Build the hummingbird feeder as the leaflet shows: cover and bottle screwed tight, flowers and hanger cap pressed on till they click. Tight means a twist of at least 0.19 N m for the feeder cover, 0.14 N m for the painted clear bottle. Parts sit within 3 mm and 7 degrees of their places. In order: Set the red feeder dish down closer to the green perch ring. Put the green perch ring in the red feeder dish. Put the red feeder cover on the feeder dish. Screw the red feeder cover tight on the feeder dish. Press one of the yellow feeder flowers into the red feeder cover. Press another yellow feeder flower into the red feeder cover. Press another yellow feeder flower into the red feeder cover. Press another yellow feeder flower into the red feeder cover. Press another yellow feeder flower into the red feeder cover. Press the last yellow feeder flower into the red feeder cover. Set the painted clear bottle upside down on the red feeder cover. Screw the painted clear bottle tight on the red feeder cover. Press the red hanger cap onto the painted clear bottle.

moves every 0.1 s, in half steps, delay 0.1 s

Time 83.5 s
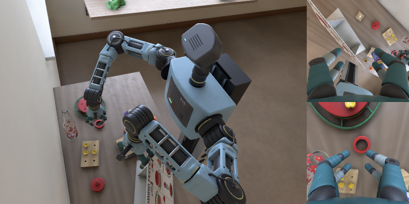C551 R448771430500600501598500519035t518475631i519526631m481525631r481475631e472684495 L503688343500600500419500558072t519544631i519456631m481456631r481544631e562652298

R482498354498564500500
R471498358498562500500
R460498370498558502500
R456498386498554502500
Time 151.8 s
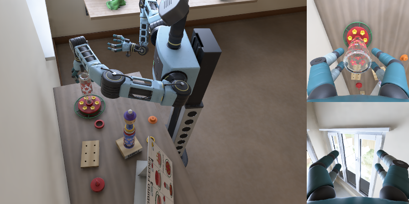C551 R455744578404500527473500404085t518449631i519551631m481550631r481450631e511674594 L430727471500600500595500531060t519538631i519462631m481462631r481538631e477670410

L502498498500356500500
L504500498500356500500
L504500498500356500500
L504500498500354500500
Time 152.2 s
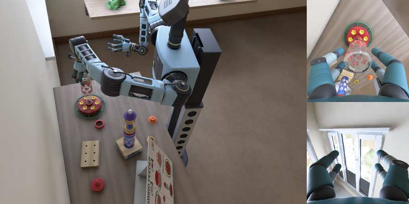C551 R455744578404500527473500404085t518449631i519551631m481550631r481450631e511674594 L430727471500600500538500593060t519538631i519462631m481462631r481538631e478667410

L502498498500354500500
L502498498500356500500
L502498498500356500500
L504498500500356500500
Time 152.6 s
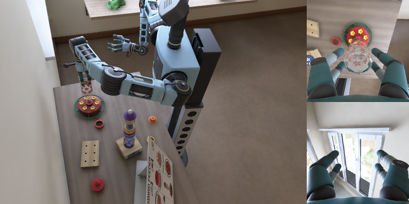C551 R455744578404500527473500404085t518449631i519551631m481550631r481450631e511674594 L430727471500600500454500589060t519538631i519462631m481462631r481538631e478666410

L502498500498356500500
L502500500498356500500e505482514
L502498498500356500500
L504498496500354500500
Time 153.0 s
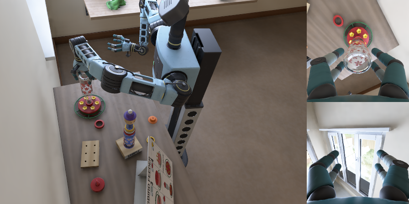C551 R455744578404500527473500404085t518449631i519551631m481550631r481450631e511674594 L430727471500600500403500522060t519538631i519462631m481462631r481538631e478664411

L504498498500354500500
L502498498500354500500
L502500498500356500500
L502498498500356500500
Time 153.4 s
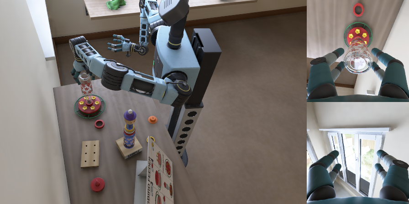C551 R455744577404500527473500404085t518449631i519551631m481550631r481450631e511675594 L430726471500600500420500440060t519538631i519462631m481462631r481538631e479661412

L504500498500356500500
L504498498500356500500
L502498498500364500500
L502498498500404500500
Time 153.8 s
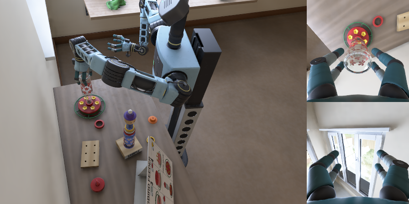C551 R455744578404500527473500404085t518449631i519551631m481550631r481450631e511675594 L431727471500600500494500400060t519538631i519462631m481462631r481538631e480658413

L502498498500450500500t500494500i500506500m500506500r500494500
Lt500488500i500512500m500512500r500488500
Lt500488500i500512500m500512500r500488500
Lt500496500i500505500m500504500r500496500
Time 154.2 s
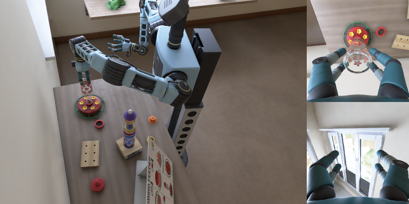C551 R455744578404500527473500404085t518449631i519551631m481550631r481450631e511675594 L430726471500600500526500403047t519531632i519468631m481468631r481532631e480657414

Lt500491497i500514497m500516496r500487497
Lt499481493i500530490m500531489r500471490
Lt499474490i500540483m500541482r500461483
hold
Li500538484m500539483r500463484
hold
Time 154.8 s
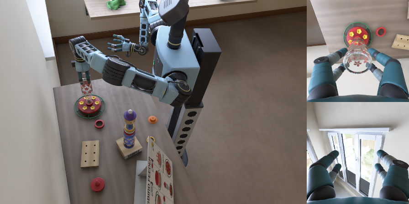C551 R455744578404500527473500404085t518449631i519551631m481550631r481450631e511675594 L430727471500600500526500403042t519529630i519470631m481470631r481529631e480657414

hold
L502504498
L504508498500508500500
L504510498500548500500
L502508498500594500500
L502508498500630500500
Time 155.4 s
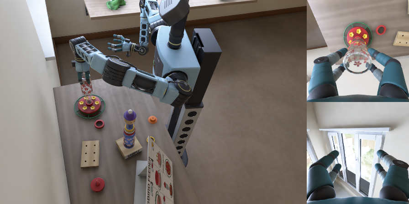C551 R455744578404500527473500404085t518449631i519551631m481550631r481450631e511675594 L430727471500600500503500400042t519528630i519470631m481470631r481529630e480658413

L502508498500642500500
L504508498498646500500
L504508500498646500500
L504508500498646500500
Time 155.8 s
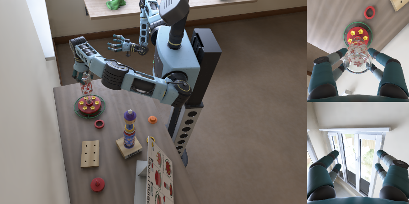C551 R455744578404500527473500404085t518449631i519551631m481550631r481450631e511675594 L430727471500600500435500424042t519529630i519470631m481470631r481529630e479660412

L502508498500646500500
L504508498500646500500e496514500
L504508498500646500500
L504508498498646500500
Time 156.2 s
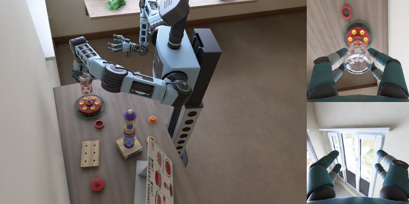C551 R455744577404500527473500404085t518449631i519551631m481550631r481450631e511675594 L430727471500600500400500501042t519529630i519470631m481470631r481529631e478663411

L502508498500648500500
L504508498500648500500
L504508498500646500500
L504508498500646500500
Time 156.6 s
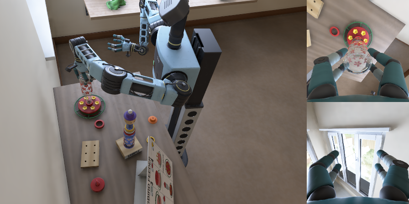C551 R455744578404500527473500404085t518449631i519551631m481550631r481450631e511675594 L430727471500600500436500577042t519529630i519470631m481470631r481529631e478665411

L502508498500646500500
L504508498500646500500
L502508498500646500500
L504508498502646500500
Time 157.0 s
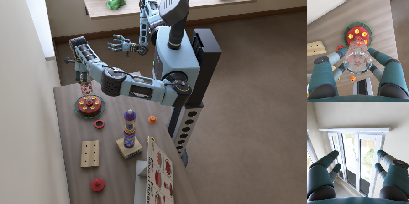C551 R455744578404500527473500404085t518449631i519551631m481550631r481450631e511675594 L430727471500600500517500598042t519529630i519470631m481470631r481529630e478668411

L502508496502646500500
L502508496500646500500
L502508498500648500500
L502508498500648500500e498508502
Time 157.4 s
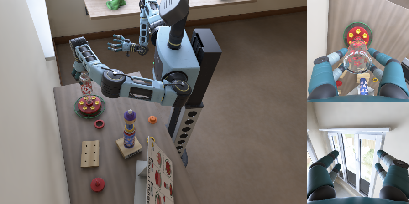C551 R455744578404500527473500404085t518449631i519551631m481550631r481450631e511675594 L430727471500600500586500550042t519529630i519470631m481470631r481529630e477670410

L502508498500646500500e498506502
L502508498500646500500t499477492e498508502
L502508498500638500500e498510502
L502508498500598498500
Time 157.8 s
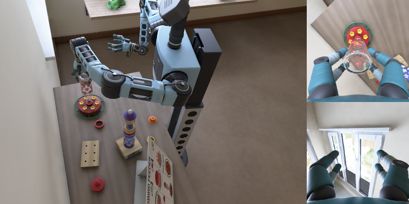C551 R455744578404500527473500404085t518449631i519551631m481550631r481450631e511675594 L430727471499600500594501467042t519529630i519470631m481470631r481529630e477670410

L502508498500552498500
hold
hold
hold
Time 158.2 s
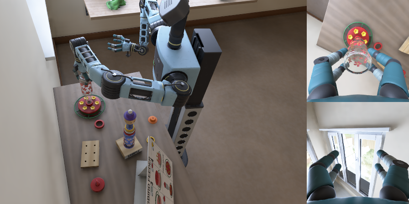C551 R455744577404500527473500404085t518449631i519551631m481550631r481450631e511675594 L430728471500600500578500438042t519529630i519470631m481470631r481529630e477671410

L502502498
L502498498t499482495i500530489m500530489r500471490
L502496498t500494499i500511498m500511498r500490498
Lt500501500i500499500m500499500r500501500
Lt500503500i500497500m500497500r500503500
L504498498t500504500i500495500m500495500r500504500
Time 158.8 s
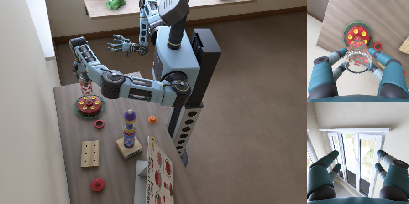C551 R455744578404500527473500404085t518449631i519551631m481550631r481450631e511674594 L430727471500600500578500438045t519530630i519469631m481469631r481531631e477671410

Lt499507500i500493500m500493500r500507500
Lt499507501i500493500r500507500
Lt499504501i500496500m500497500r500504500
L502500498500494500500i500499500
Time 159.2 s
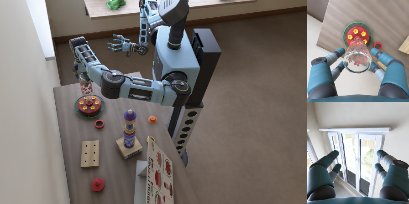C551 R455744578404500527473500404085t518449631i519551631m481550631r481450631e511674594 L430727471500600500578500438058t519537630i519463631m481463631r481537631e477671410

L504500498500460500500t500499500
L504498498500422500500
L504498498500394502500
L502498498500384502500
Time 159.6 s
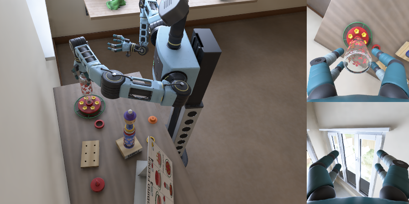C551 R455744578404500527473500404085t518449631i519551631m481550631r481450631e511674594 L431727471500600500589500454061t518538631i519461631m481462631r481538631e477671410

L502500498500382500500
L502498498500380500500
L502498498500380500500
L502498500500380502500
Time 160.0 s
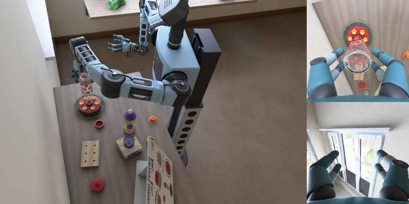C551 R455744578404500527473500404085t518449631i519551631m481550631r481450631e511674594 L430727471500600500597500523060t518538631i519461631m481462631r481538631e477670410

L504500500500382502500
L504500498500388500500
L504498498500422500500
L502498498500458500500t500494500i500506500m500506500r500494500
